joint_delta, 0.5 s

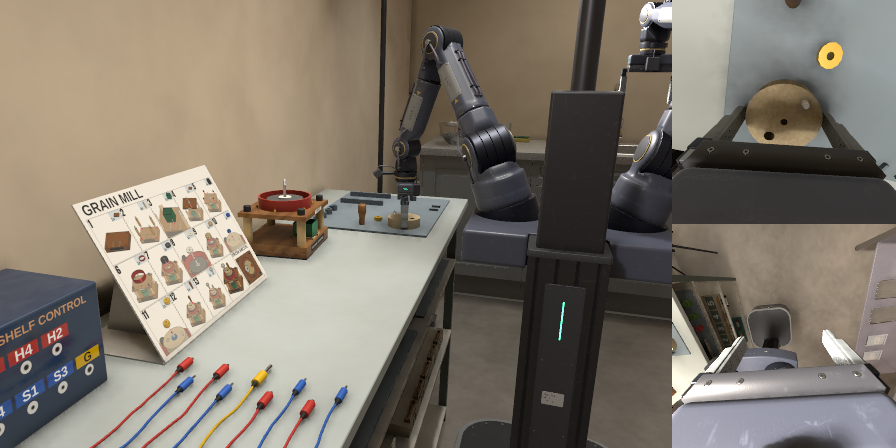R joints -7 9 16 84 -21 95 23, 403 -189 399, 0 0 -100, 0 -100 0, 110. L joints 23 26 -38 123 13 20 36, 236 458 29, -1 0 -100, 97 25 -1, 110. Torso joints 590. Base. Camera -1413 76 474, 90 33 -27, 35 -94 0

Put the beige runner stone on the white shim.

L513501512502506490491477 B500500500
